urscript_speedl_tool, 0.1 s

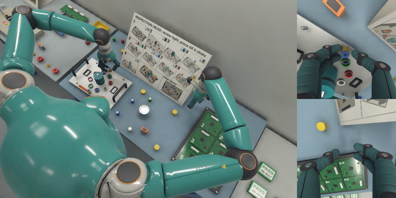R 238 798 363, 0 100 0, 71 0 71, 30, tips 0 -24 145, 12 23 147, -12 23 147. L -189 855 589, -1 100 0, 100 0 -7, 21, tips 0 19 145, 12 -19 146, -12 -19 146. Base. Camera 897, 2 90 43, 100 -2 0

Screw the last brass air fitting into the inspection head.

speedl(in_tool([0.000, 0.000, 0.000, 0.00, 0.00, 0.00]), a=5) # right
rq_move(195) # right
set_thumb([0.000, 0.000, 0.000]) # right
set_index([0.000, 0.000, 0.000]) # right
set_middle([0.000, 0.000, 0.000]) # right
speedl(in_tool([0.007, 0.000, 0.005, -0.01, -0.02, -2.18]), a=5) # left
rq_move(212) # left
set_thumb([0.000, 0.000, 0.000]) # left
set_index([0.000, 0.000, 0.000]) # left
set_middle([0.000, 0.000, 0.000]) # left
set_base([0.000, 0.000, 0.00])
